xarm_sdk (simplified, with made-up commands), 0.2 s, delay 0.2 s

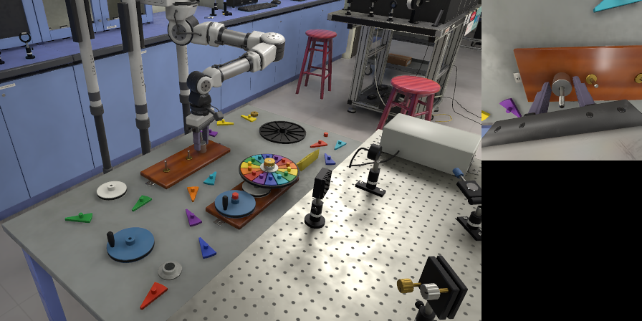R 488 -291 49, 0 0 -100, 0 -100 0, 44. Base. Camera 1123 -1282 693, -37 77 -52, 89 45 2
arm.set_servo_cartesian([488.3, -291.3, 48.9, -180.0, 0.2, -0.2])
arm.set_gripper_position(336)
base.move(0.0, 0.0, 0.0)

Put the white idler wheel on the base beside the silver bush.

arm.set_servo_cartesian([488.3, -292.0, 100.0, -180.0, 0.2, -0.1])
arm.set_gripper_position(313)
base.move(0.0, -0.2, 0.0)
